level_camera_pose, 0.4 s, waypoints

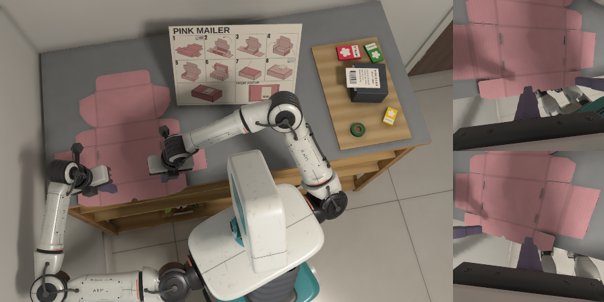R -198 1301 351, -26 96 -6, 94 27 21, 0. L -362 1301 315, 25 97 6, 93 -26 25, 0. Base. Camera 1373, 0 95 32, 100 0 0
R451825338474596494594527521000 L410825329525597506593474525000 B500500500

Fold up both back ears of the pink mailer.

R456822353484599496596516521000 L397822341515599504594485532000
